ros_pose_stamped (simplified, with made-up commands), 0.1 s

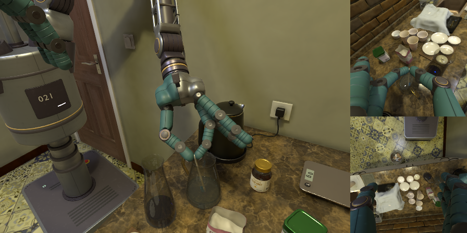R 685 -195 492, 0 0 -100, 0 100 0, 202, tips 0 -119 232, 37 116 235, 0 116 235, -37 116 235. L 865 126 202, 62 -43 -66, -67 -72 -17, 0, tips 0 17 231, 37 -137 227, 0 -10 234, -37 -137 227. Camera 1155 -222 581, -61 61 -50, 73 68 -7
right_pose: {position: {x: 0.6851, y: -0.1952, z: 0.4924}, orientation: {x: 0.000, y: -1.000, z: 0.001, w: 0.001}}
right_gripper: {position: 0.2017}
right_thumb: {thumb_x: 0.0000, thumb_y: -0.1190, thumb_z: 0.2321}
right_index: {index_x: 0.0368, index_y: 0.1163, index_z: 0.2347}
right_middle: {middle_x: 0.0000, middle_y: 0.1163, middle_z: 0.2347}
right_ring: {ring_x: -0.0368, ring_y: 0.1163, ring_z: 0.2347}
left_pose: {position: {x: 0.8649, y: 0.1257, z: 0.2023}, orientation: {x: 0.833, y: -0.367, z: 0.407, w: 0.078}}
left_gripper: {position: 0.0000}
left_thumb: {thumb_x: 0.0000, thumb_y: 0.0168, thumb_z: 0.2309}
left_index: {index_x: 0.0368, index_y: -0.1371, index_z: 0.2274}
left_middle: {middle_x: 0.0000, middle_y: -0.0100, middle_z: 0.2337}
left_ring: {ring_x: -0.0368, ring_y: -0.1371, ring_z: 0.2274}

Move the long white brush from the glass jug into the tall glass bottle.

right_pose: {position: {x: 0.6850, y: -0.1952, z: 0.4924}, orientation: {x: 0.000, y: -1.000, z: 0.000, w: 0.001}}
left_pose: {position: {x: 0.8641, y: 0.1257, z: 0.2034}, orientation: {x: 0.833, y: -0.367, z: 0.407, w: 0.078}}
left_thumb: {thumb_x: 0.0000, thumb_y: 0.0088, thumb_z: 0.2280}
left_index: {index_x: 0.0369, index_y: -0.1430, index_z: 0.2229}
left_middle: {middle_x: 0.0000, middle_y: 0.0040, middle_z: 0.2277}
left_ring: {ring_x: -0.0369, ring_y: -0.1429, ring_z: 0.2229}
